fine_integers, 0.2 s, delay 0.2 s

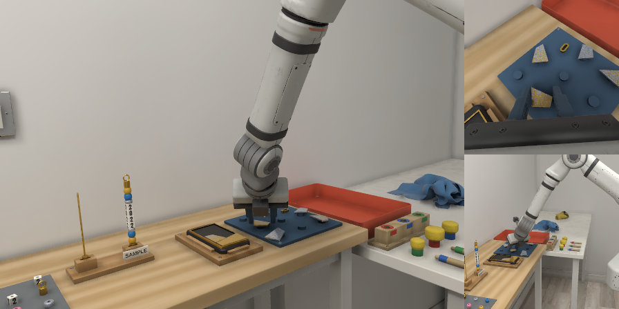R 702 144 32, 62 -21 -76, -32 -95 -1, 38. Camera -109 401 320, 96 -23 -17, -24 -97 -5
70247,14375,3183,28094,-4683,10437,3805

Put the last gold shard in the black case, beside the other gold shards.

70193,14390,3455,28093,-4688,10444,3330
